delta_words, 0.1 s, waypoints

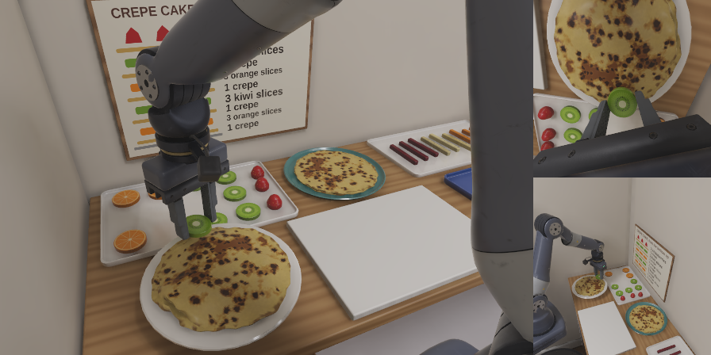R -110 339 412, 1 100 0, -66 1 -75, 43. Base. Camera 437, 0 53 85, 100 1 0

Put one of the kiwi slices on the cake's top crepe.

R right 11 down 2 near 72 tipaway 0 close 1 B500500500
